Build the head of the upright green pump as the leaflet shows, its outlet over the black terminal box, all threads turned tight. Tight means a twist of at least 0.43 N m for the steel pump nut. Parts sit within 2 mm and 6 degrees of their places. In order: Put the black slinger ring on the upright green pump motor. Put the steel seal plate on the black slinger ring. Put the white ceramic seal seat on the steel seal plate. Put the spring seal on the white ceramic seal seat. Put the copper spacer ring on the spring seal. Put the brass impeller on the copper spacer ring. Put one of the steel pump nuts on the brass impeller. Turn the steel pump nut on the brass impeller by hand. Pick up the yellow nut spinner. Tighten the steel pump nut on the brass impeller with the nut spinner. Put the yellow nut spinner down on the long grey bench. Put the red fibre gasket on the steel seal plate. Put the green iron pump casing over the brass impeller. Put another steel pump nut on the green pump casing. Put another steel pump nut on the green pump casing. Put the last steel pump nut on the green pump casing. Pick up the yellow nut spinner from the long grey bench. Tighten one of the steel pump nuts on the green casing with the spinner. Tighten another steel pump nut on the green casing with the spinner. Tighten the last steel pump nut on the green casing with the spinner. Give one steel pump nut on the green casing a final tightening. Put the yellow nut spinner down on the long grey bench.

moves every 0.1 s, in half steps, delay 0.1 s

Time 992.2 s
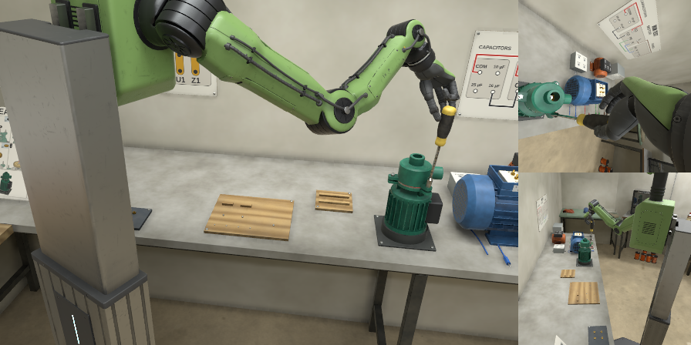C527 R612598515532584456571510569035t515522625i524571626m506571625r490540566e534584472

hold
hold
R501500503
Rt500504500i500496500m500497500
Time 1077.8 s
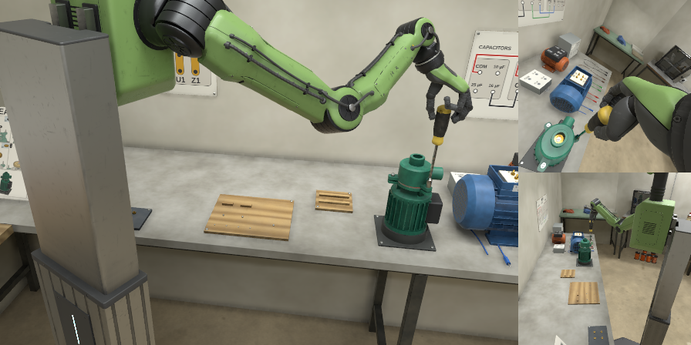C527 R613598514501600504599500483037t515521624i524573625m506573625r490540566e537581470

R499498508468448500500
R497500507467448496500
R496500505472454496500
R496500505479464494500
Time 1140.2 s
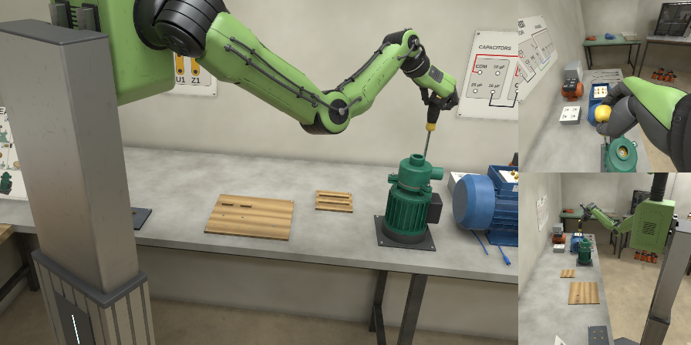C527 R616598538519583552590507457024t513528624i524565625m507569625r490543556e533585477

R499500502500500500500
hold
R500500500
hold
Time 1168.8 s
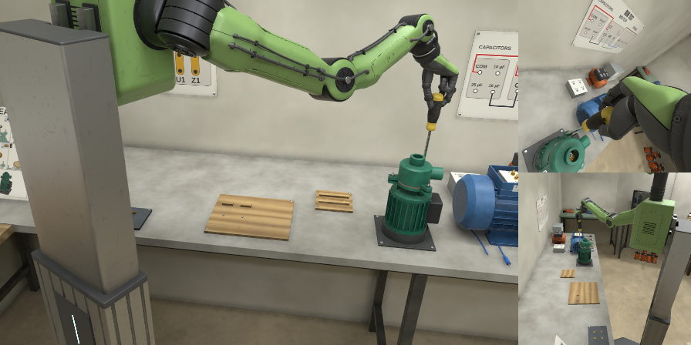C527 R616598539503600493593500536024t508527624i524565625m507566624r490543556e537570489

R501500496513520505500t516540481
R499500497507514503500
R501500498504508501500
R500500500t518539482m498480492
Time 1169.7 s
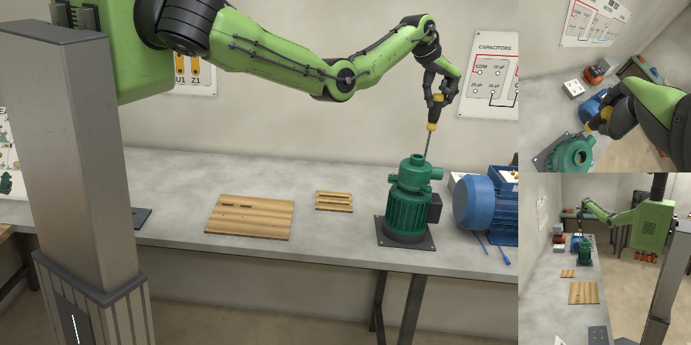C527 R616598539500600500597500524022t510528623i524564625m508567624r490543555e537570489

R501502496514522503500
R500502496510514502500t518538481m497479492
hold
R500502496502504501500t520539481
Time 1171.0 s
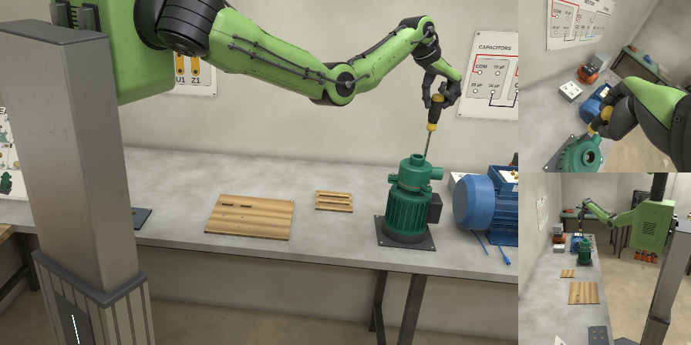C527 R616598539499600509599500510029t509525623i524568625m506571624r490543555e537572487

Rt504497501i500503501m500500501r500499505
Rt503500501r500499506
Ri500499500r500499505
Rr500499504
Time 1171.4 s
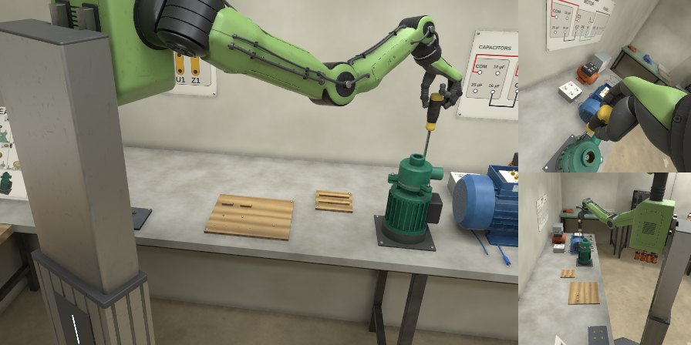C527 R616598539499600509599500510038t514520624i524573626m506573625r490541562e537572487

hold
hold
R499500502498496499500
R499500502494492500500
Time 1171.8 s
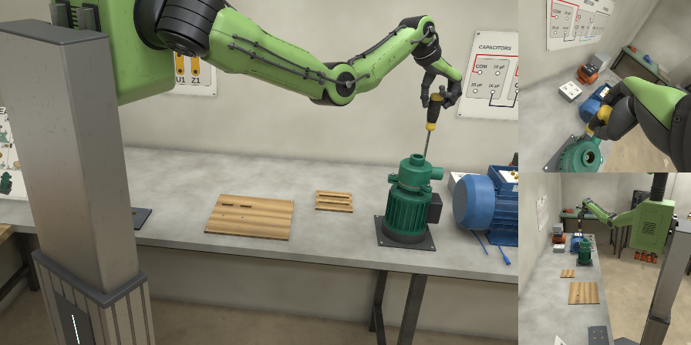C527 R616598539499600509599500510037t515521625i524572625m506573625r490540566e537572487

R499498504482472497500
R497498507469450492500
R495498509461436485500
R493500508458434480500
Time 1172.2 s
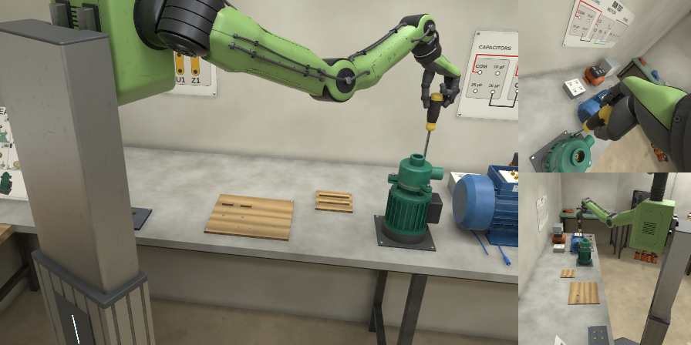C527 R616598539503600493594500535037t515521625i524572625m506573625r490540566e537570489

R493502506465444480500
R494500504474458484500
R497500501485476490500
R499500502493490495500
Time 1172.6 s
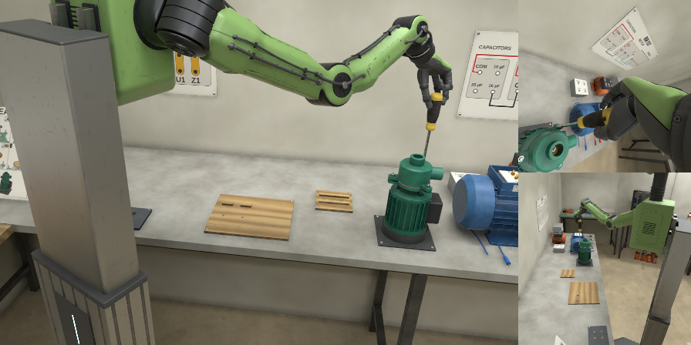C527 R616598539522595475575500566037t515521625i524572625m506573625r490540566e535573489

hold
hold
Rt500503500i500499500m500498500
Rt500506500i500496500m500495500
Rm500495500
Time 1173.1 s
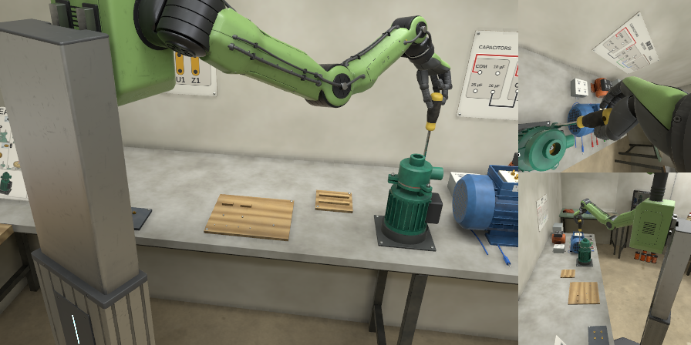C527 R616598539523594475573500568033t515523625i524571625m506570625r490540566e535573489

Rt500506500i500496500m500495500
Rt500500499i500501500m500495500
Rt500505499i500499500m500498499
Rt502521494i499491498m499492496r500500498
Rt503533488i498485496m499487494r500500497
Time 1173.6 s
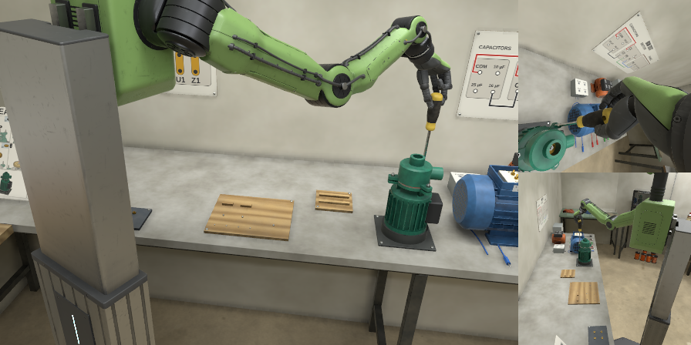C527 R616598539523594475573500568029t515524625i524570625m507567626r490540566e535573489

Rt503530489
R500500500504504501500t503529489i498484495m500486494r500500497
R501500498507510505500t503529489m500485494r500500497
R501500496510518508500t504530488i498483495
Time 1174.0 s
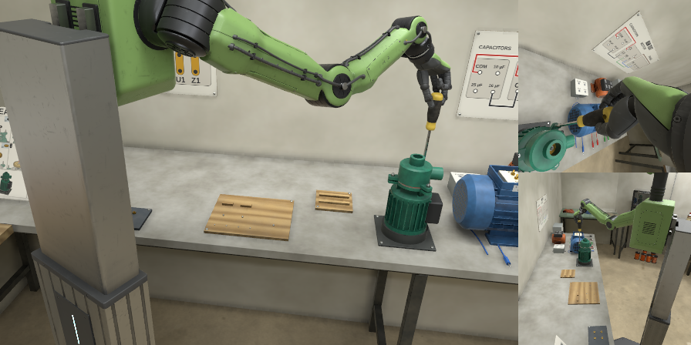C527 R616598540522595476575500567025t514528624i524569625m506567625r490540562e535573489

R503500497513522511500t504531488r500501497
R503500497515524510500t505533487i497483495m499484494
R503500497515526510500t507537484i497481494m499482492r500501497
R501500496515526510500t509540481i497480493m499480491
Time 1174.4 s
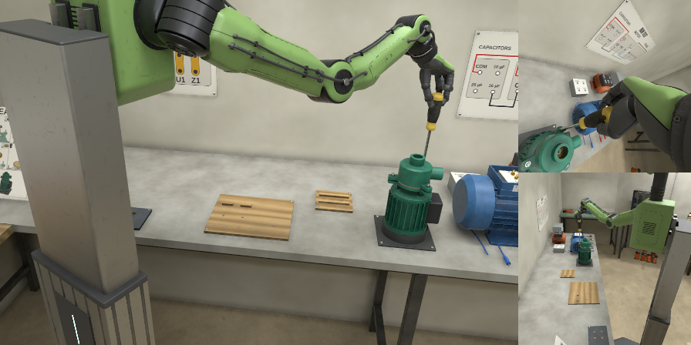C527 R616598539513597481583500556025t512528624i524568625m507567625r490541559e536571490

R501500496516526508500t511540481r500501498
R501500496516526508500
R502500494516528508500t514540481i497482494r500501499
R501500496515524506500
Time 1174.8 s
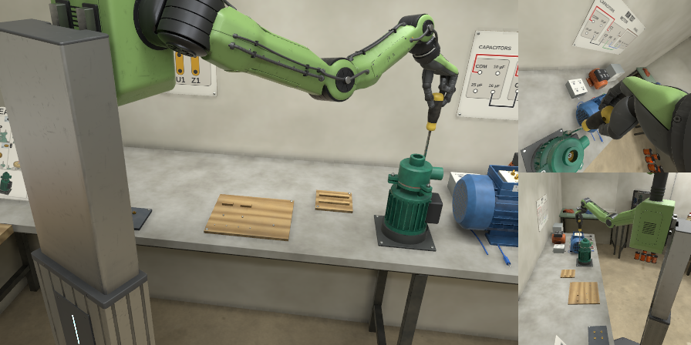C527 R616598539504599491592500540023t508528624i524566625m508567624r490542556e537570490

R500500496511520504500t517540481m497480492
R499500497507514503500
Rt519540481
Rt520540481
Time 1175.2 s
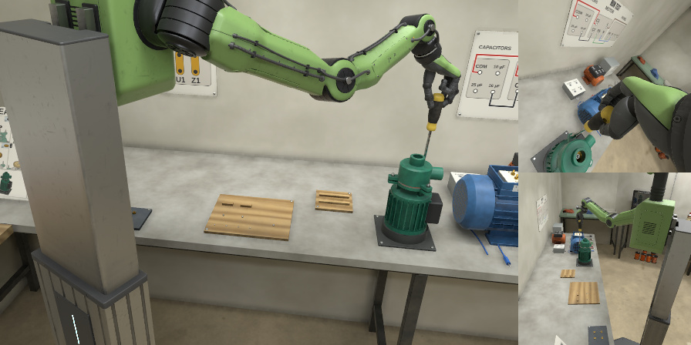C527 R616598539501600498596500527023t507528623i525565625m507567624r490543556e537570489

hold
hold
R501502498506508502500
R501502496510516502500t518540480
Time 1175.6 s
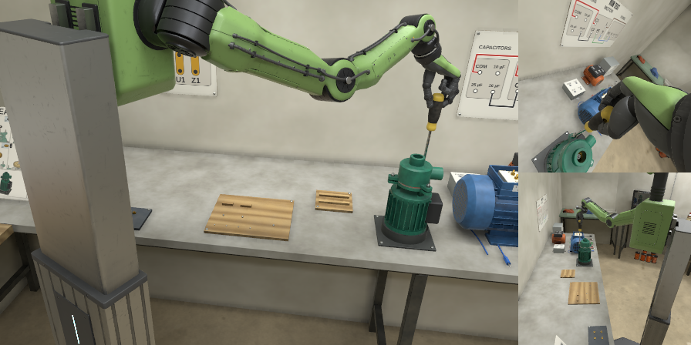C527 R616598539500600500597500525022t510529624i524565625m506567624r490543556e537570489

R500502496514522503500
R500502496516524504500
R500502496512518502500
Rt519539480m499479491
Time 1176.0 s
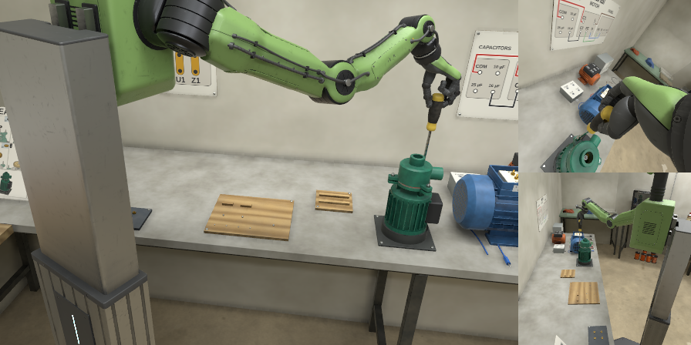C527 R616598539499600508599500513021t510529623i524564625m507567624r490543556e537571488

R500502496502504501500
Ri496484493m498478491
Rt516536484i497485494m498480492
Rt509517495i498493498m499490497
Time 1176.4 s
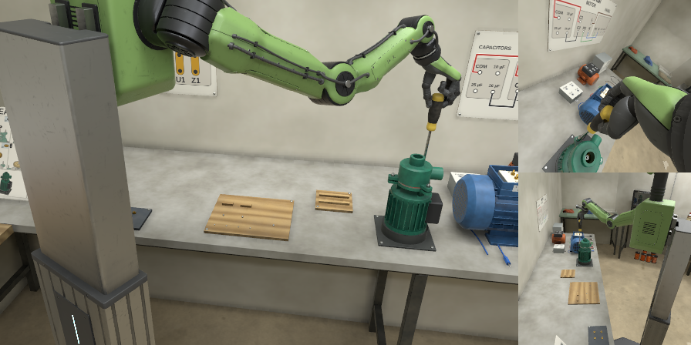C527 R616598539499600509599500512021t510530623i524564625m506568624r490543556e537572487

Rt500499500i500501500m501500500
Rt500498500i500502500m500501500
Rt501498500i500503500m500503500
R501500498t501497500i500504500m500504500
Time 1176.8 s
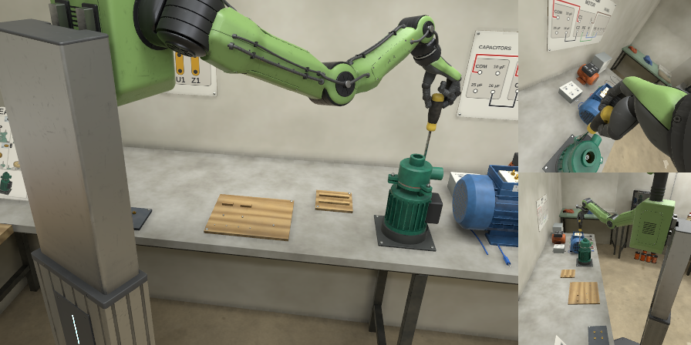C527 R616598539499600509599500511026t509527624i525566625m508569625r490543556e537572487

Rt503492500i500507500m500507500r500499503
Rt503494500i499507500m499504500r500499505
Rt503497501i499503501m499500501r500499505
Rt502500501r500499506
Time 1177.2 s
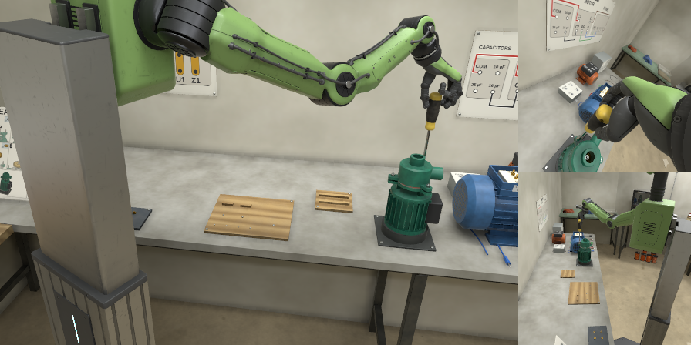C527 R616598539499600509599500510039t513520624i524573625m507575625r490542560e537572487

Rt502501500r500499505
Rr500499504
Rt501500500
hold
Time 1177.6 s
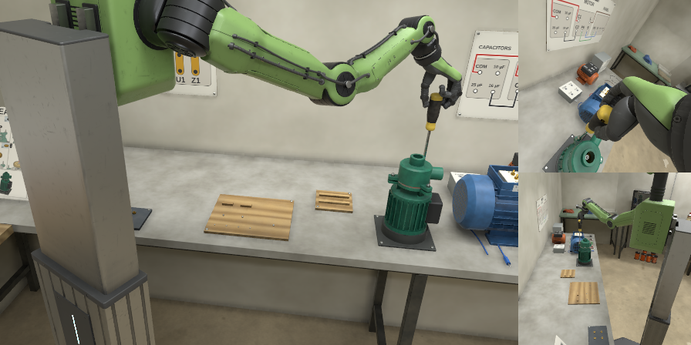C527 R616598539499600509599500510037t515521624i524573626m507573625r490540565e537572487

R500500500500498500500
R499500502496494500500
R499500504488482498500
R498498506474458494500
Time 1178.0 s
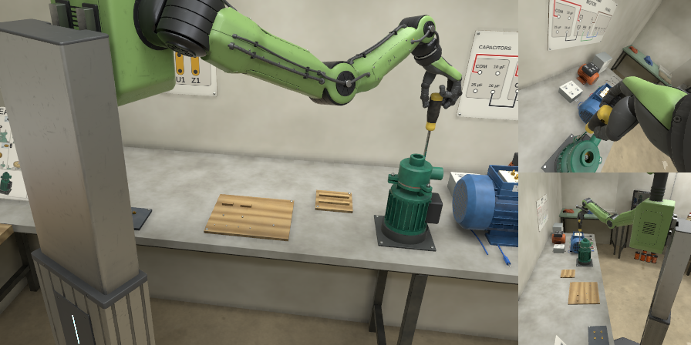C527 R616598539499600507599500513037t515521624i524573626m507573625r490540566e537571487

R497498507462440488500
R495498509460434482500
R493502508462438481500
R494502504470452482500
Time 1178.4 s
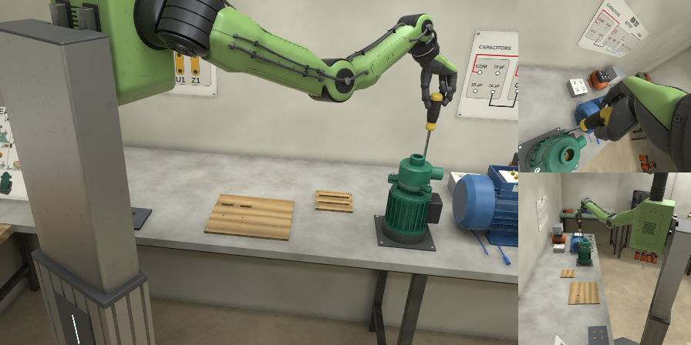C527 R616598539511598483585499552037t515521624i524573626m507573625r490540566e536570489

R495500502482468487500
R497500501490484492500
hold
hold
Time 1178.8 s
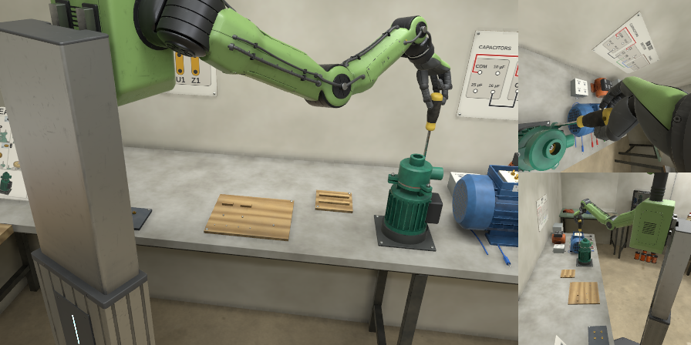C527 R616598539524594475573500568037t515521624i524573626m507573625r490540566e535573489

Rt500502500i500496500m500497500
Rt500505500i500494500m500494500
Ri500493500
Rt500505500i500493500m500494500
Rt500499500i500499499m500494500
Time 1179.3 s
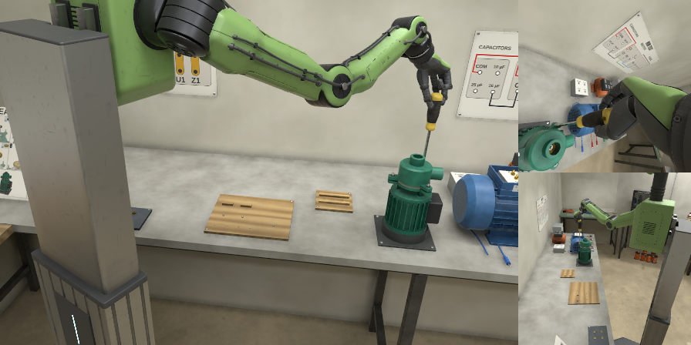C527 R616598539523594475573500568030t515523625i524568626m507568626r490540566e535573489

Rm500494500
Rt501507499i499494499m499498499
Rt502524494i498486497m499493496r500500498
Rt503535488i497482495m499488494r500500497
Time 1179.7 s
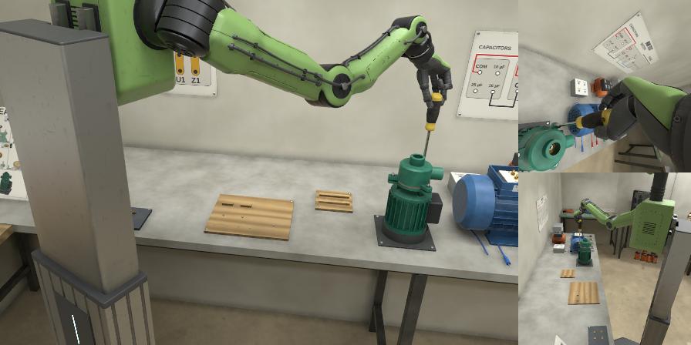C527 R616598539523594475573500568029t515522625i524566625m507564626r490540566e535573489

R500500500503506503500i497482494
R500500500507512505500i497481493m499487494r500500497
R501500498510518508500t504533488i497480493r500500497
R503500497513522511500m500486494
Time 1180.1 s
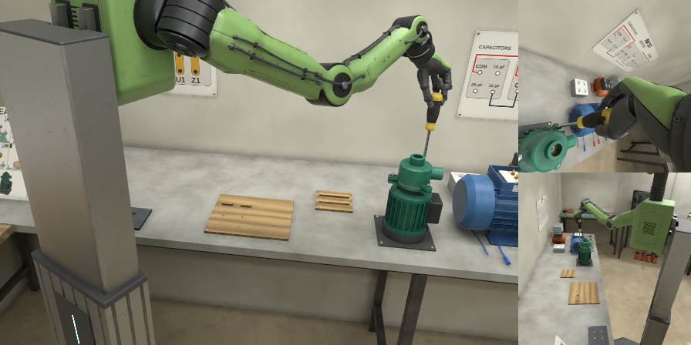C527 R616598540521595476576500565025t514525624i524566626m506563625r490540562e535573489

R503502497515526510500t506534487i497480493r500501497
R503502497515526510500t507537485i497479492m500485493
R501502496515526510500t509540482i497477491m499483492r500501497
R502500494516526508500t511542481i497477491m499482492
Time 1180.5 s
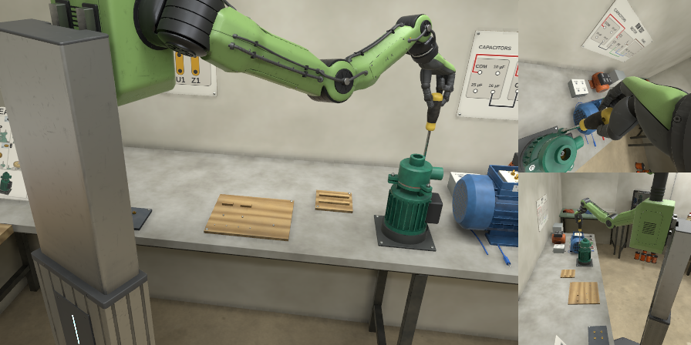C527 R616598539509598485587500550024t509525624i524565626m506564624r490541558e536570490

R502500494514526508500t513542481r500501498
R502500494514526508500
R500500496515524506500
R499502497513520505500t517542481m498481492r500501499
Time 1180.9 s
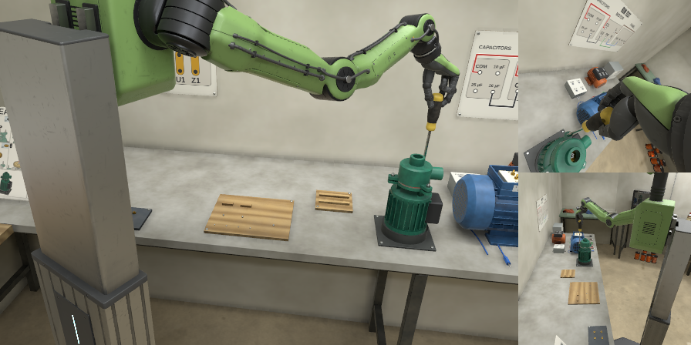C527 R616598539503600493594500535023t507526624i525563625m507564624r490542556e537570489

R499502497507512503500
Rt520542481
R500502500
Rt521542480i495479491
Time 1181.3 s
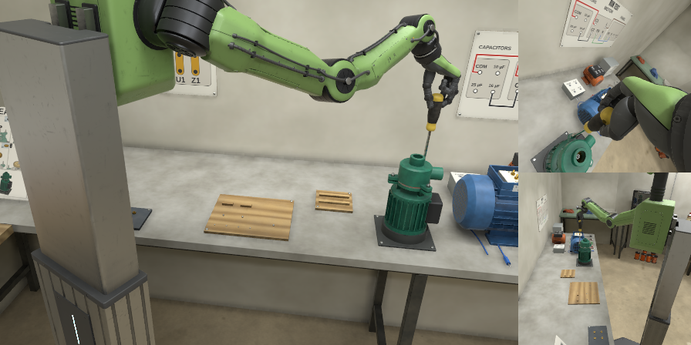C527 R616598539501600498596500527023t506526624i525562625m507564624r490543555e537570489

R499502502502504501500
R500502500506510502500t522543480i496478491
R501502498511518504500
R500502496514522503500
R500502496514522503500
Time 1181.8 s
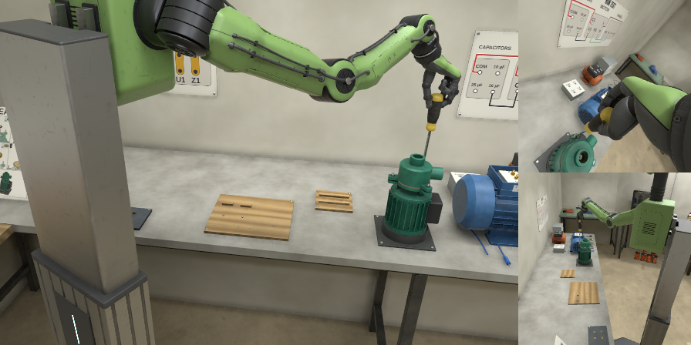C527 R616598539500600502598500521022t509526624i525561625m507564624r490543555e537570488

R501502496510518502500t520542480i494479490
hold
R500500500502504501500
hold
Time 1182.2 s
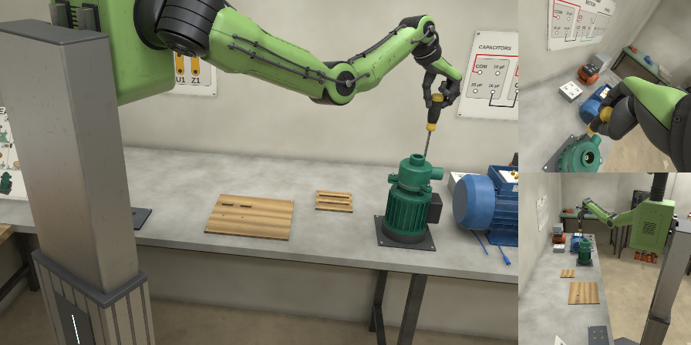C527 R616598539499600509599500511021t509527624i523562625m506565624r490543555e537571487

R500502496t516536484i498481492m499483493
Rt509516496i499492497m500492497
Rt500499500i500501500m501500500
Rt500498500i499502500m501502500
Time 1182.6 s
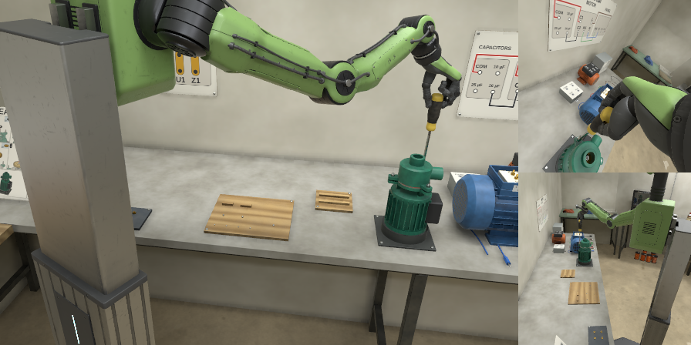C527 R616598539499600509599500512022t509527624i523562625m505565624r490543555e537571488

Rt501497500i499503500m500503500
Rt501497500i499504500m500504500
Rt503494500i500510500m500508500r500498504
Rt504496501i501509500m500505501r500499505
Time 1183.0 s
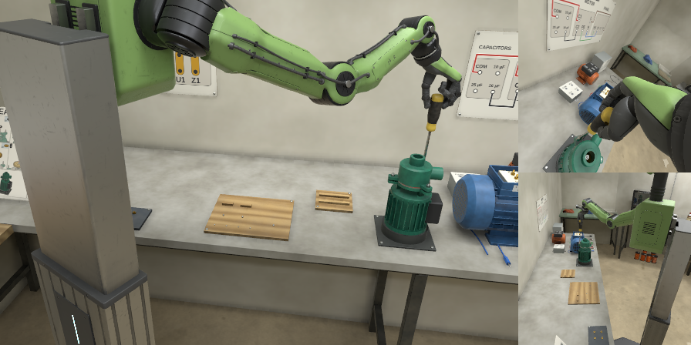C527 R616598539499600509599500510029t509523624i522565625m506568624r490543555e537572487

Rt505499501i501505500m500502501r500499506
Rr500499506
Ri501499500r500499505
Rt501501500
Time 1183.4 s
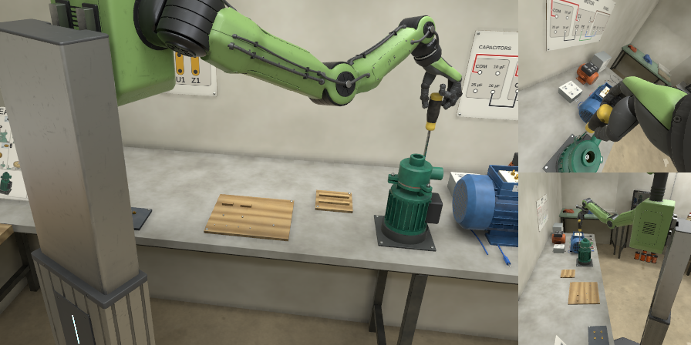C527 R616598538499600509599500510039t514520625i523573626m506573626r490541562e537572487

hold
Rr500500501
hold
hold
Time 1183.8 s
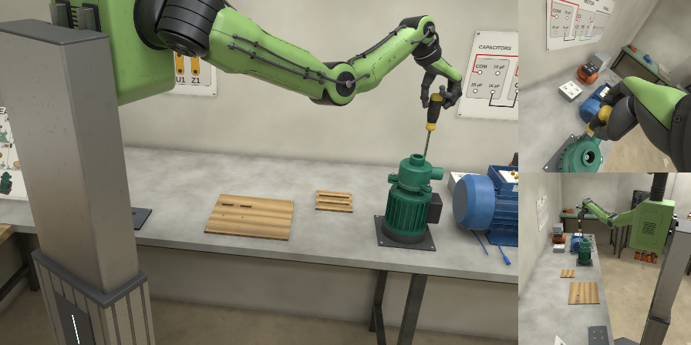C527 R616598539499600509599500510037t514520625i524573626m506573626r490541566e537572487

R499498502496496499500
R499498502492486499500
R498498506478466496500
R497498507465444491500
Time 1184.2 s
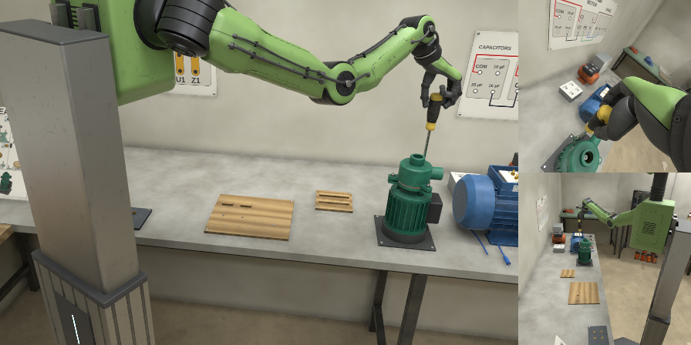C527 R616598539499600505599500517037t515520625i524573626m506573626r490541566e537570488

R495498509459434484500
R493500508460436481500
R493502506469448480500
R495500502479462483500
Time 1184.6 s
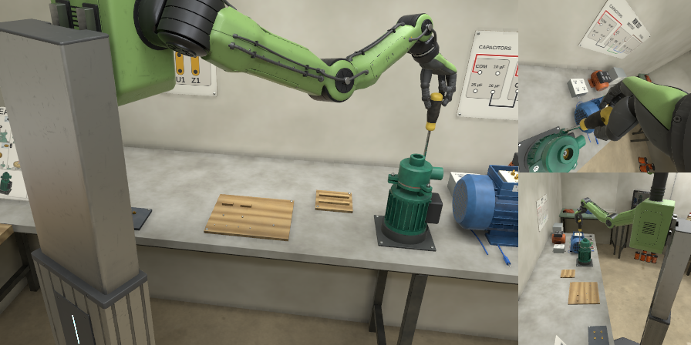C527 R616598539512598482584500554037t515520625i524573626m506573626r490541566e536571490

R497502501488480491500
hold
hold
R499498502500500500500
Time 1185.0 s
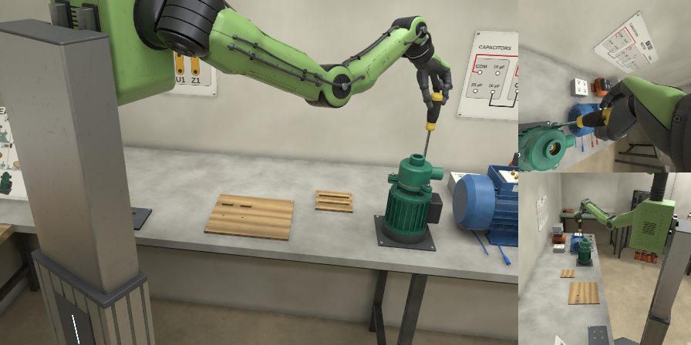C527 R616598539523594475573500568037t515520625i524573626m506573626r490541566e535573489

hold
Rt500505500i500495500m500495500
hold
Rt500506500i500494500m500494500
Rt500501500i500499500m500494500
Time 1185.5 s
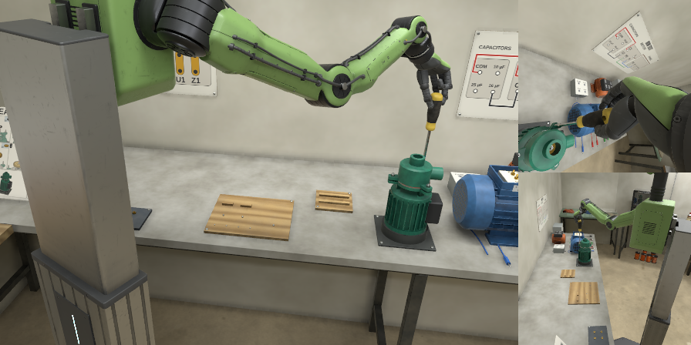C527 R616598539523594475573500568030t515524625i524569626m506568626r490541566e535573489

Rm500494500
Rt501509498i499495499m500497499
Rt503525493i498488497m500491496r500500498
Rt504533488i498484495m500487493r500500497
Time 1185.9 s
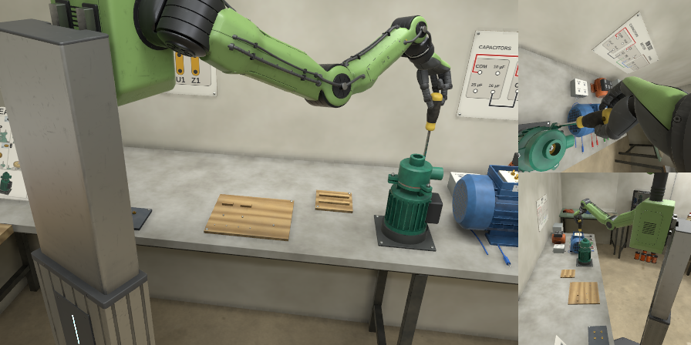C527 R616598539523594475573500568027t515524625i524568626m506565626r490541566e535573489

Rt503531489i498484495
R500500500503506503500i498483495r500500497
R501500498508512507500r500500497
R501500496512520509500
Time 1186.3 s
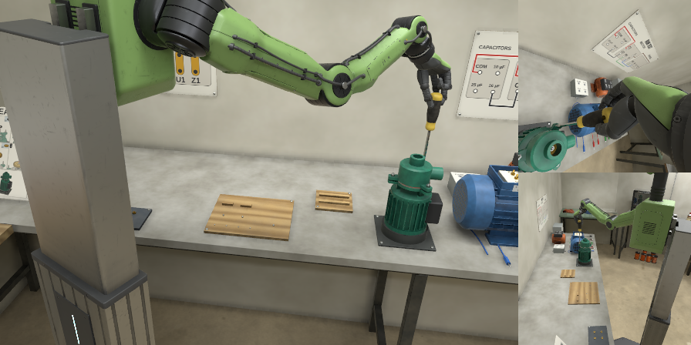C527 R616598539521595476575500566025t515526624i524568626m506565625r490541562e535573489

R503502497514524509500r500500497
R503502497515524510500
R503502497515526510500t506532488i497483495m499486494r500501497
R501500496515526510500t509536485i497481494m499483493
